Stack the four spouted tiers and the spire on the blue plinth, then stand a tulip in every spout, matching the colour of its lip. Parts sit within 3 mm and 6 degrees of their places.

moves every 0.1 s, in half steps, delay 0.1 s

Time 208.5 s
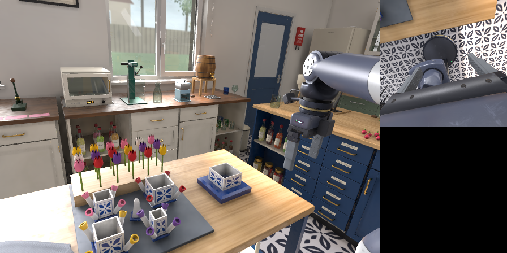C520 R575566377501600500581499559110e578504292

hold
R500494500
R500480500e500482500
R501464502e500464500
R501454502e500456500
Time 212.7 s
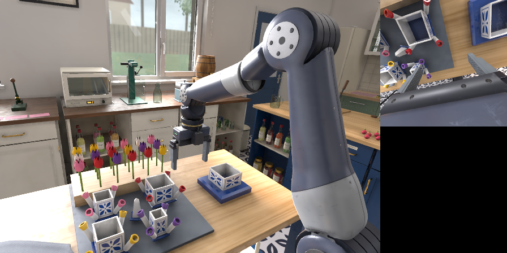C520 R502595416501600499585499553110e545498353

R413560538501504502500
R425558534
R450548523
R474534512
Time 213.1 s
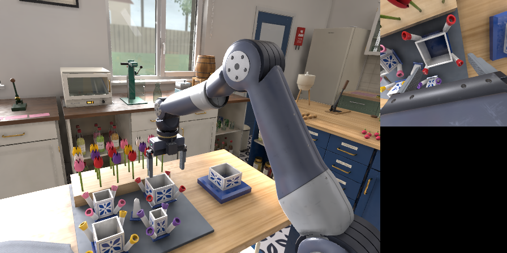C520 R483608423501600500586499551110e531510365

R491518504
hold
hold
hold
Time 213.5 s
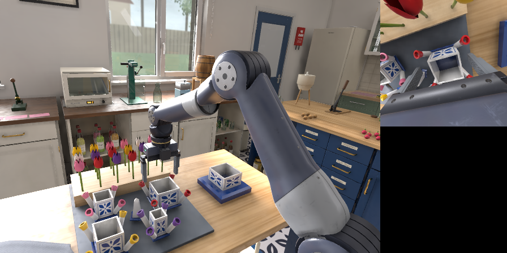C520 R480613425501600500586500551110e528514368

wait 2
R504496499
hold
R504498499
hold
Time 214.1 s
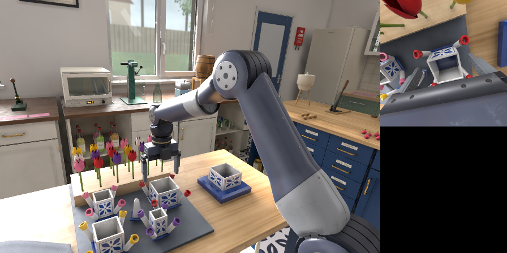C520 R480613425500600500586500551110e528513368

hold
R511500484
R517504470498502501500
R517508470
R515514476
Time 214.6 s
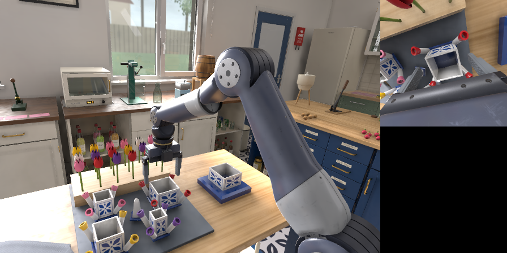C520 R482614422500600500586500551110e529512366

R509528486
R504538495
R502538499
R502530499
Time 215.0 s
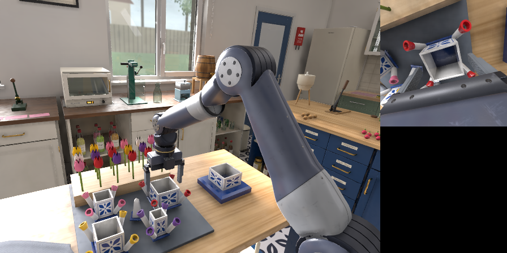C520 R483619419500600499586500550110e529512366

R503516498
hold
hold
R503498500501500502460
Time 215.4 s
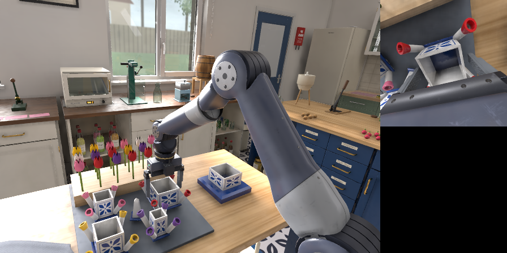C520 R483624419500600499586500550110e527514368

hold
hold
hold
hold
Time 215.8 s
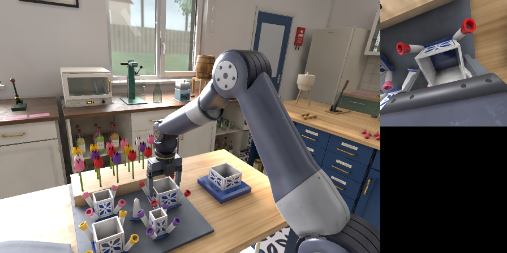C520 R483624419499600500586501550088e528513368

hold
hold
hold
R502480499
R504460505
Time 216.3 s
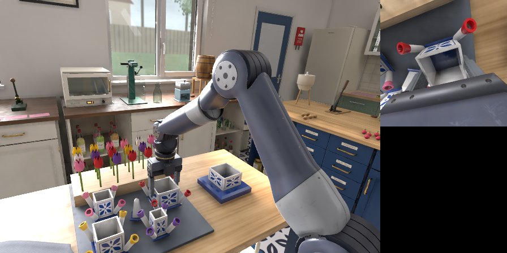C520 R483624419499600500586501550082e528513368

R514450525503504500500
R528448544502506503500
R554448552502504503500
R582452549
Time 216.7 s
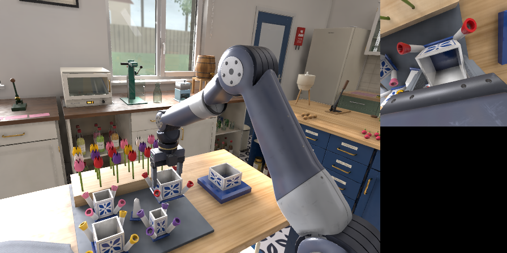C520 R486615424499600500588501548082e531511367

R601452542500498497500
R606452535499496496500
R609452538500496497500
R609454546500496497500
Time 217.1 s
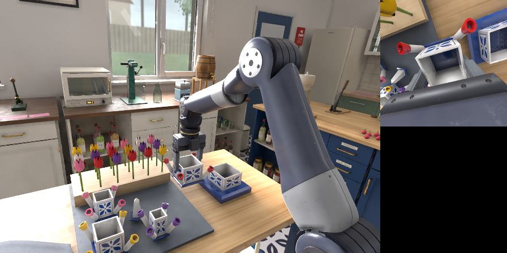C520 R506605434500600501587500549082e542506368

R606466548
R607478550500496500500
R599488546
R588494541500498500500
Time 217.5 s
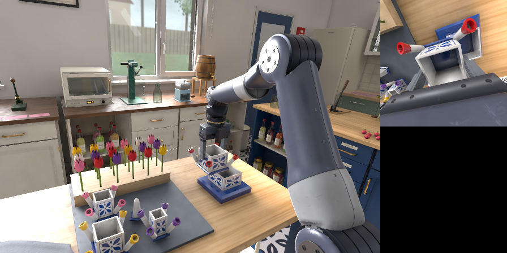C520 R530599444501600500586499552082e553505370

R560504527500498500500
R534514515
R511510504
R503500500
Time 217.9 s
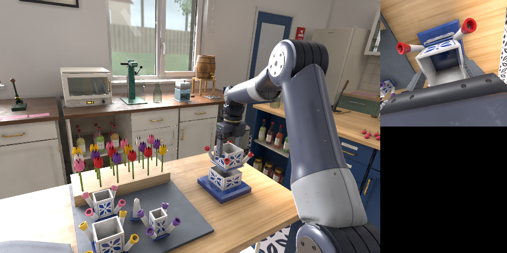C520 R544600451500600500585500553082e558507374

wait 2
R500496497
hold
R500496497
R499496496
hold
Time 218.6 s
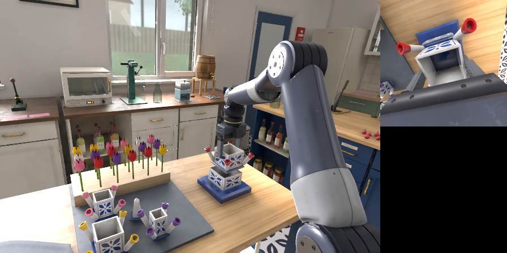C520 R544601451500600500585500553082e558507375

hold
hold
R496508498
R493520498
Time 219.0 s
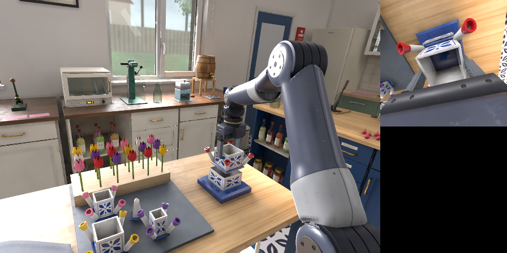C520 R544601451500600500585500553082e558507375

R495520496
R499512498
R502510499
R500508497
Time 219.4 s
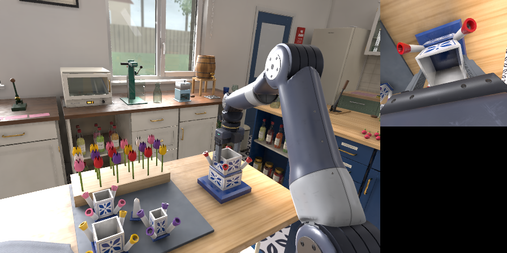C520 R543606451500600500585500553082e557509376

R500502497
hold
hold
R500496497500500500500
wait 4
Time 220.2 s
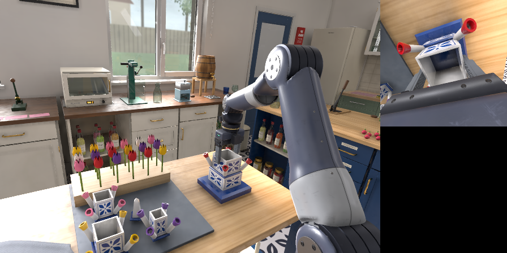C520 R543607451500600500585500553082e557509377

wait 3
R500498497500500500518
hold
hold
R502500499
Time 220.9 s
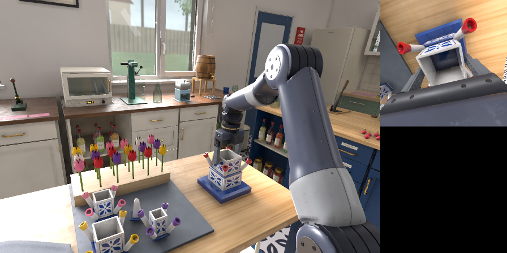C520 R543607451500600500585500553100e557509377

hold
hold
R502496499
R502480499
R500460497
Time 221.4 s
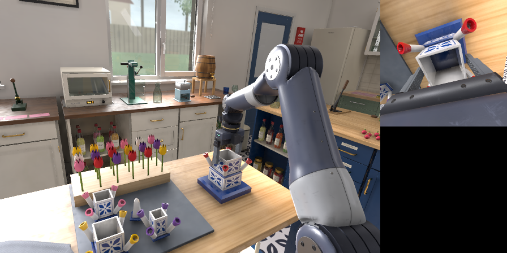C520 R543606451500600500585500553100e557509377

R497452492
R486452485502500499500
R466462465500500497500
R444474442500500497500
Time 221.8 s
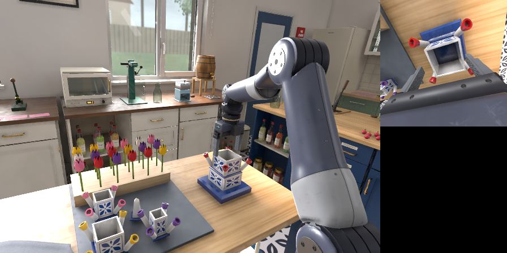C520 R540597449501600500585499553100e557506373

R426488425
R415496414502502499494
R412504413
R412510413
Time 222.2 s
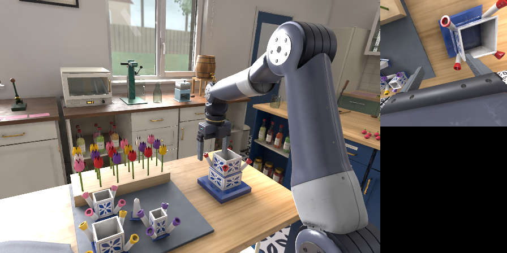C520 R523595432502600502585497552095e552500362

R411516414
R412518416498502501500
R411520414
R411518414
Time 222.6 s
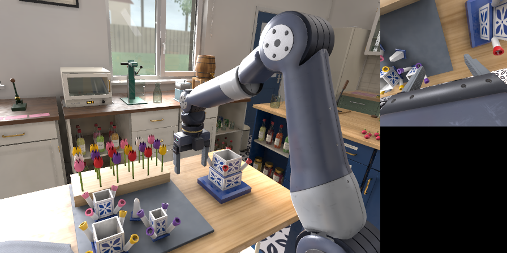C520 R503598413503600501586497552094e546498353

R410518417498500504500
R410520417
R412522419
R412522419498502501500
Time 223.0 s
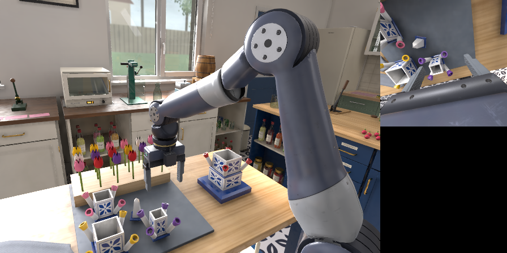C520 R483603395501600501586498552094e538498348

R409520418
R410520420
R415520424
R424520432498500504500
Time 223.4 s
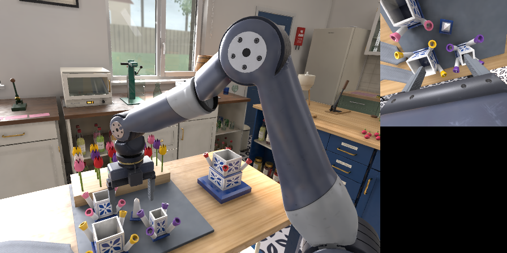C520 R463608377501600501586498551094e527502344

R447522452
R468524471
R487514490
R499504498
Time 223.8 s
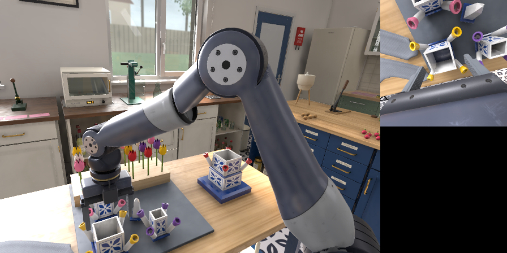C520 R453613367500600500586500551094e518506341

hold
hold
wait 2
R504498502
hold
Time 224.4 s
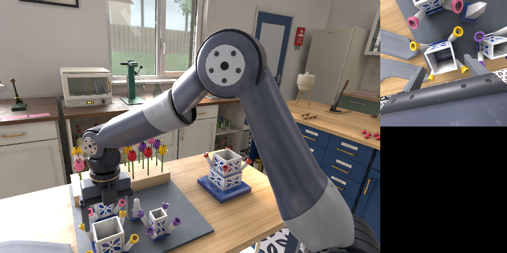C520 R452613368500600500586500551094e518507341

R504498502
hold
hold
hold
R498510497
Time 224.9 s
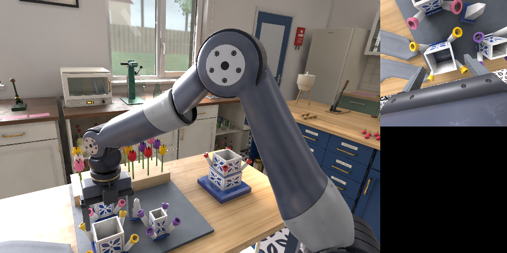C520 R453613368500600500586500551094e518507341

R494522492
R495534494
R500542497
R503536500
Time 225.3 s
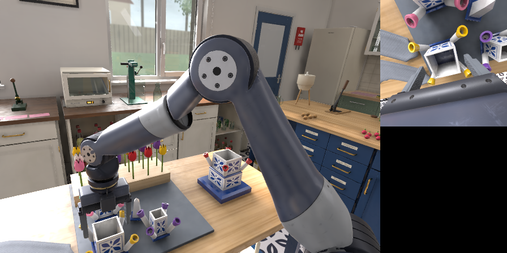C520 R451619367500600500586500551094e515509341

R503524500
R501512502
hold
R503498500
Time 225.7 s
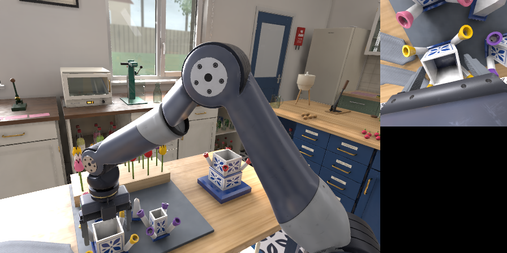C520 R451624367500600500586500551094e513511342

R503496500500500500462
hold
hold
hold
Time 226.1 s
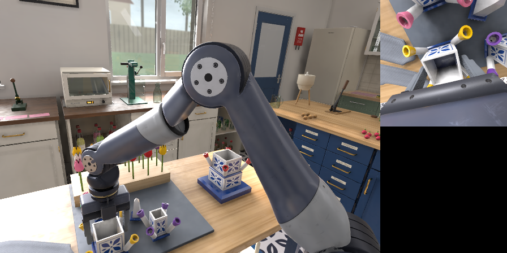C520 R451624367500600500586500551078e513511343

hold
hold
hold
hold
R504478499
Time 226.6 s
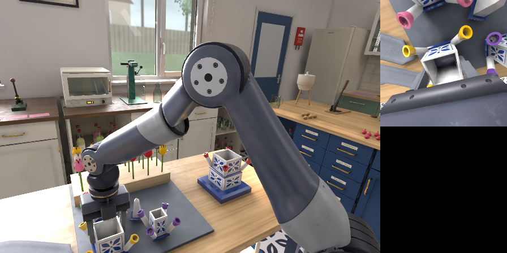C520 R451624367500600500586500551068e513511343

R507454502
R514424515501500502500
R528404531
R549402548500498503500
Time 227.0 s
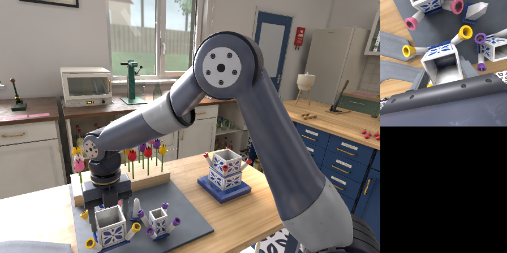C520 R453612369500600500586500551068e517507341

R566418561500498503500
R577436572501498502500
R583452578
R590466580
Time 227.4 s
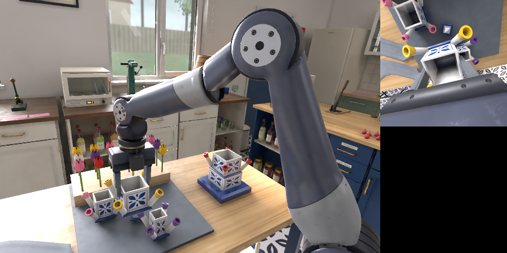C520 R467596383498600500585502552068e531499342

R594474582
R594476582500500497500
R594476582
R592474583
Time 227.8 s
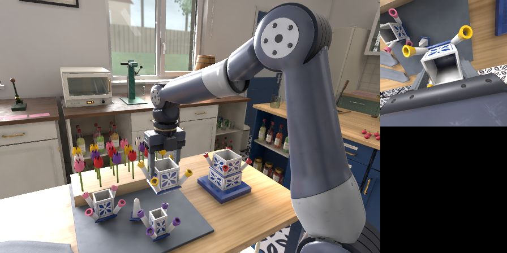C520 R488591401499600500585501552068e541496346

R591474582
R591474582502498499500
R592474583
R591474582
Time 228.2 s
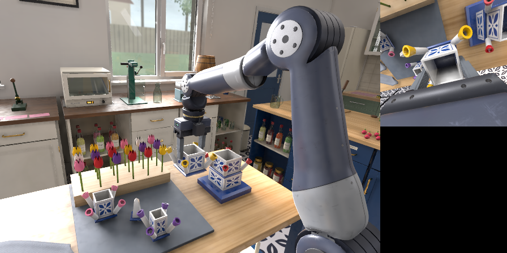C520 R507586419500600500585500553068e548496351

R592478583
R591482582
R591482582
R588488577
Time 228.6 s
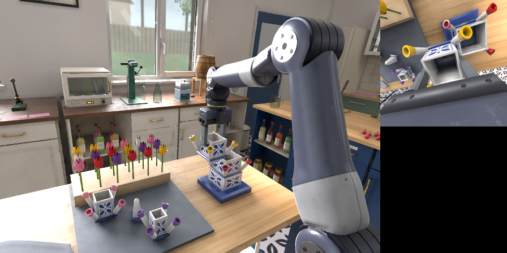C520 R528582437500600500585500553068e554499359

R578494567
R556504548
R533512528
R514508512
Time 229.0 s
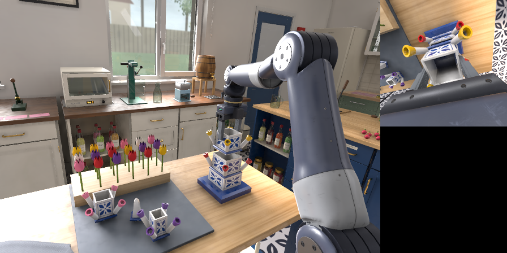C520 R542582450500600500585500553068e558503369

hold
hold
hold
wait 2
R498496494
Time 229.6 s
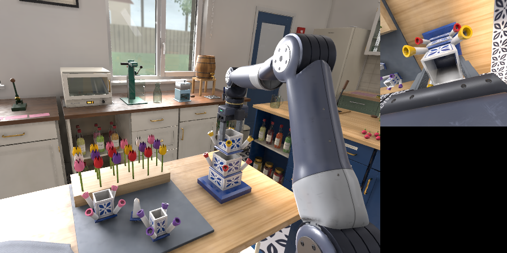C520 R543583452500600500585500553068e559504370

hold
hold
hold
R502510499
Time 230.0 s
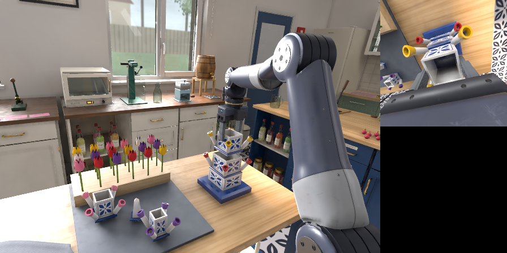C520 R543583451500600500585500553068e559504370

R502522499
R502522499
R500514497
R500508497
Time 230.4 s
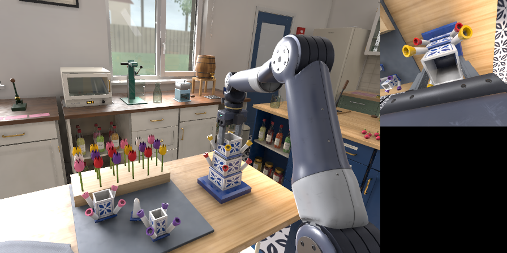C520 R543588451500600500585500553068e559505371

R502506499
R502502499
hold
hold
R500502497500500500518
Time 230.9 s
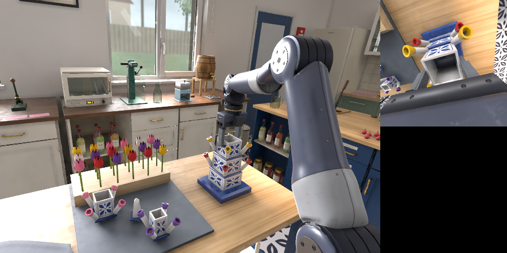C520 R543589451500600500585500553068e558505372

hold
hold
hold
hold
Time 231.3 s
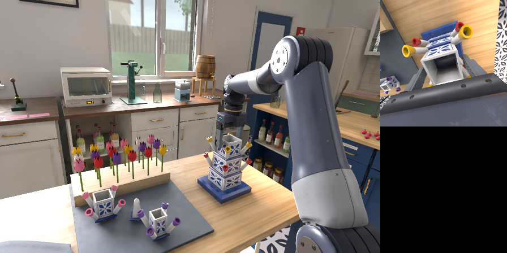C520 R543590451500600500585500553086e558505372

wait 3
R502478499
R500456497
R495448496
R486452491502500499500
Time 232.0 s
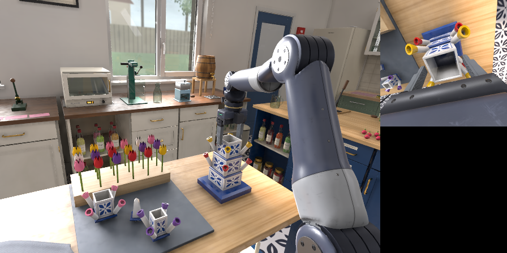C520 R543585451500600500585500553086e559504371

R458462477
R431476462502500496500
R408492451
R398504447502502496494
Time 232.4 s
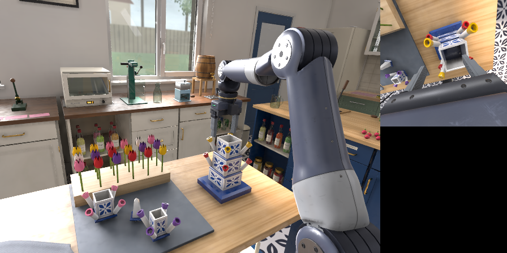C520 R534577446502600501585498553086e555502366

R395518446
R393530448
R393538448498500501500
R393540448
